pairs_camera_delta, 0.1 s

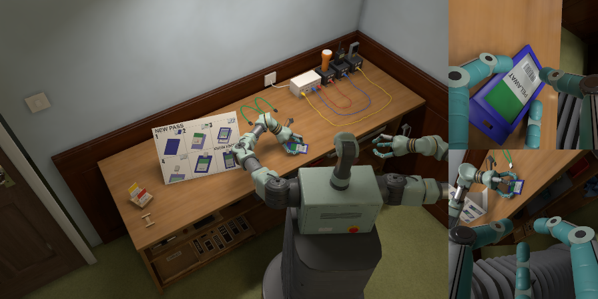R 697 -17 1755, -62 0 78, 48 79 38, 30, tips 0 -23 146, 20 12 146, -20 11 146. L 396 -16 2058, 76 55 34, 59 -38 -71, 52, tips 0 30 145, 35 -2 142, -37 -1 142. Base. Camera 1569, -7 -66 -75

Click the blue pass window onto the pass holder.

R: position x=+0 y=-1 z=+2 rotation rx=-0.1 ry=+0.0 rz=+0.0 grip=+1 thumb thumb_x=+0 thumb_y=-1 thumb_z=+0 index index_x=+0 index_y=+0 index_z=+0 middle middle_x=+0 middle_y=+0 middle_z=+0 | L: position x=+3 y=-2 z=-6 rotation rx=-0.2 ry=-0.4 rz=+0.5 grip=-1 thumb thumb_x=+0 thumb_y=+9 thumb_z=+2 index index_x=-1 index_y=-12 index_z=+4 middle middle_x=+3 middle_y=-12 middle_z=+4 | base forward=+0 left=+0 turn_left=+0.0
